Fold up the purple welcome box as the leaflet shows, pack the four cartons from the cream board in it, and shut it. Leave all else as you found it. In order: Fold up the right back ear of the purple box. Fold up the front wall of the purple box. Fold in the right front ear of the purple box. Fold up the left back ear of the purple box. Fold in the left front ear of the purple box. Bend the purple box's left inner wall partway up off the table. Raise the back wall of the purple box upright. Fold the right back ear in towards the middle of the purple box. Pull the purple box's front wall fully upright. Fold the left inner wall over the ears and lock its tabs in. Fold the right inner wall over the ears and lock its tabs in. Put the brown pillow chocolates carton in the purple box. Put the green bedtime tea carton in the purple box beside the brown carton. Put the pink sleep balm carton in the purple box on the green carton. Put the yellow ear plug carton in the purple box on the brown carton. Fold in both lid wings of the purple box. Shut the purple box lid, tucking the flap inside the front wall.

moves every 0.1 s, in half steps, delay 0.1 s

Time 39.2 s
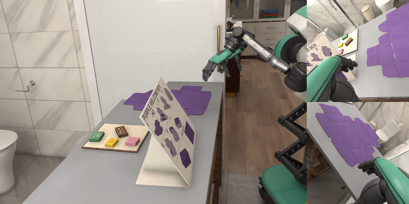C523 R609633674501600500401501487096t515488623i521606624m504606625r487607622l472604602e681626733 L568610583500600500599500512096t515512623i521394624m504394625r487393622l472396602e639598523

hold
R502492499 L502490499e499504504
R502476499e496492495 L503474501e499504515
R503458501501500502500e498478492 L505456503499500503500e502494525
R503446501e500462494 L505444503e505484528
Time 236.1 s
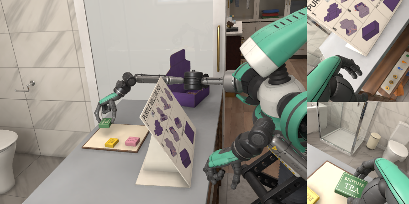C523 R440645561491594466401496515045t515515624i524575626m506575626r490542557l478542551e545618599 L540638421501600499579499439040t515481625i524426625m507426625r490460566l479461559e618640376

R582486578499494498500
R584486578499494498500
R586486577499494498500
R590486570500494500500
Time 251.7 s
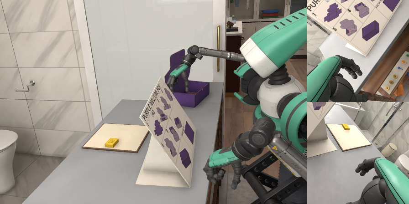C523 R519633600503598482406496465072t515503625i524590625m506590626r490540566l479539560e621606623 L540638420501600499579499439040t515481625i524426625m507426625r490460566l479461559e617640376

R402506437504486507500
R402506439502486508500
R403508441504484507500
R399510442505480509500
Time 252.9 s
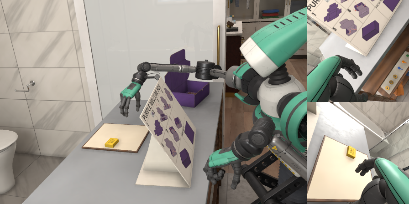C523 R459643562489599496442491419072t515503625i524590625m506590626r490540566l479539560e555611609 L540638420501600499579499439040t515481625i524426625m507426625r490460566l479461559e618640376

R447510402508476510500
R454508397508480510500
R458508396507482508500e445496428
R460510395507482508500e449494422
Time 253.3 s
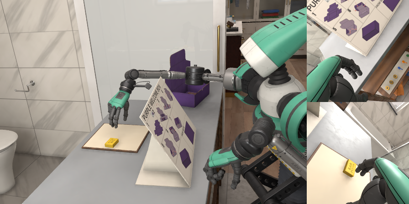C523 R447645538483599500458492410072t515503625i524590625m506590626r490540566l479539560e541612594 L540638420501600499579499439040t515481625i524426625m507426625r490460566l479461559e618640376

R467518412504484507500e460500429
R478534440502490506500
R488538470501494504500
R495522491
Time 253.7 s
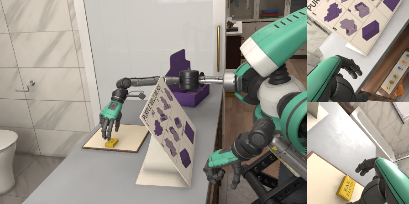C523 R443651527480598500464493407072t515503625i524590625m506590626r490540566l479539560e535613582 L540638420501600499579499439040t515481625i524426625m507426625r490460566l479461559e618640376

R499504498
hold
hold
R501516502500502500500t500503500i499495500m500495500
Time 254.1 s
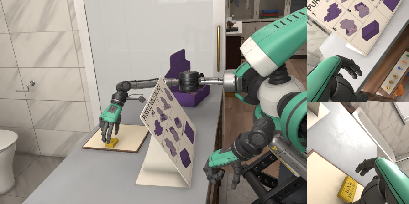C523 R443652527479598500465493407072t515503625i524590625m506590626r490540566l479539560e535614582 L540638420501600499579499439040t515481625i524426625m507426625r490460566l479461559e618640376

R503530503
R503530501i500495500m500495500
R500518500t500503500i500495500m500495500
Ri500495500m500495500
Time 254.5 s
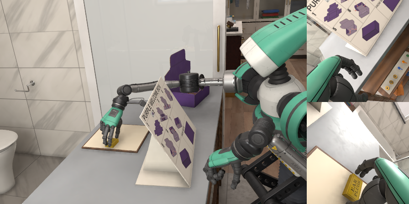C523 R443657527480598501464493407063t515506625i524584625m506584626r490540566l479539560e535616583 L540638420501600499579499439040t515481625i524426625m507426625r490460566l479461559e618640376

Rt500503500i500495500m500495500
Rt500503500i500495500m500495500
Rt500503500i500495500m500495500
Rt500503500i500495500m500494500
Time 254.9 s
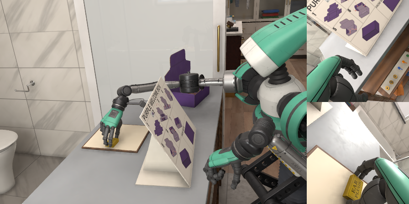C523 R443657527480598500464493407053t515509625i524577625m506578626r490540566l479539560e535616583 L540638420501600499579499439040t515481625i524426625m507426625r490460566l479461559e618640376

Rt500499500i500495500m500494500
Rt500503500i500499500m500499499
Rt500509500i500499500m500498499r500500498l500501498
Rt501515499i500498500m500497499r500500497l501500497
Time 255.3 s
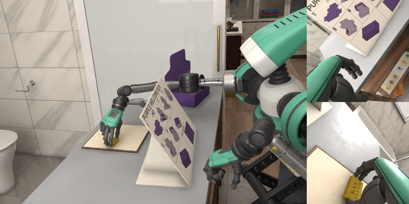C523 R443657527480598501464493407052t515509625i524576626m506576625r490540565l479539559e535616583 L540638420501600499579499439040t515481625i524426625m507426625r490460566l479461559e618640376

Rt501513499i499496499m500495499l501501497
Rt501512499i499493499m500493499r500500497l501501497
Rt500512499i499492499m500492498r500500497
Rl500500498
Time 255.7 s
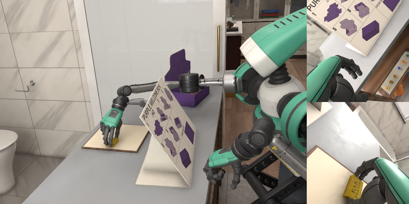C523 R443657527480598500464493407050t515511625i523576625m507576626r490540561l479540555e535616583 L540638420501600499579499439040t515481625i524426625m507426625r490460566l479461559e618640376

R501496502r500500497l500500498
R501470504
R506442511r500501497l500501498
R522446541500502500500
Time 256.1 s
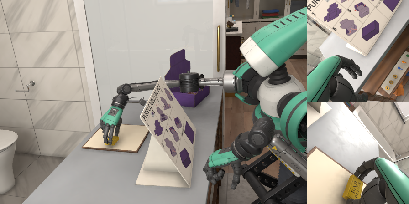C523 R444650529479598500464493407050t515511625i523576626m507576625r490541558l479541553e535614584 L540638420501600499579499439040t515481625i524426625m507426625r490460566l479461559e618640376

R537468574500504500500e537488570
R546488596500506500500r499501499l500501498e551494584
R552494601e558498582
R559496597499502498500e565500578
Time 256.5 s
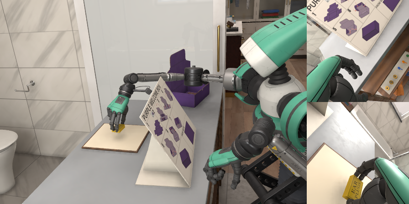C523 R454647548479598501461493408050t515511625i523576626m507576625r490541557l478542551e545613600 L540638421501600499579499439040t515481625i524426625m507426625r490460566l479461559e618640376

R564492593r500501499
R572488586
R579482582
R584480576502498499500
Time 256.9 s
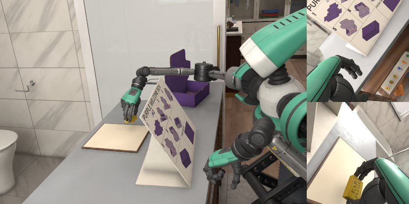C523 R470644566479598501460493408050t515511625i523576626m507576625r490542556l478542551e561612614 L540638420501600499579499439040t515481625i524426625m507426625r490460566l479461559e618640376

R586478571
R586476569499498498500
R586476571499498498500
R587478573
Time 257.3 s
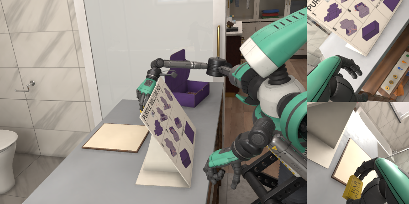C523 R485640578479598501461493408050t515511625i523576626m507576625r490542556l478542551e580609623 L540638420501600499579499439040t515481625i524426625m507426625r490460566l479461559e618640376

R587478573499502498500
R585480573501506497500
R583480574501508497500e597488506
R582480576499510498500e590494500
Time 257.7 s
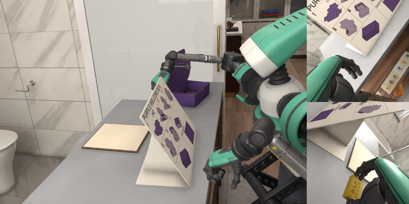C523 R504636593479598502458493409050t515511625i523576626m507576625r490542556l478542551e601605626 L540638420501600499579499439040t515481625i524426625m507426625r490460566l479461559e618640376

R580482579499510498500
R578486584499508498500
R573492588500506500500
R566496592500506500500
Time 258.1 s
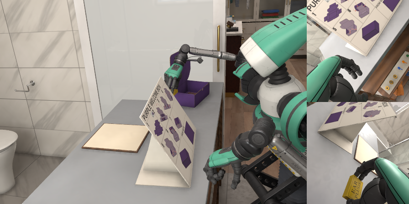C523 R520633610479598503452492412050t515511625i523576626m507576625r490542556l478542551e619604624 L540638420501600499579499439040t515481625i524426625m507426625r490460566l479461559e618640376

R562498593501504497500
R560498594501504497500
R561498596501504497500
R561498596499504498500
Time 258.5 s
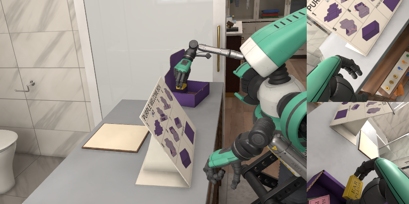C523 R535632633480598504449493414050t515511625i523576626m507576625r490542556l478542551e626604621 L540638420501600499579499439040t515481625i524426625m507426625r490460566l479461559e618640376

R560500594500504500500
R558504593502504499500
R556512587502504499500
R539540563
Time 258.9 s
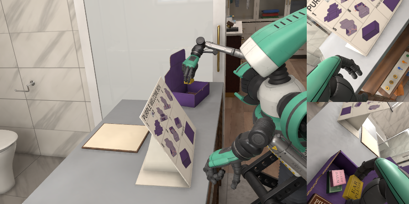C523 R547634651479598504447492416050t515511625i523576626m507576625r490542556l478542551e628605621 L540638420501600499579499439040t515481625i524426625m507426625r490460566l479461559e618640376

R523566537
R507582516
R502580506
R499560498
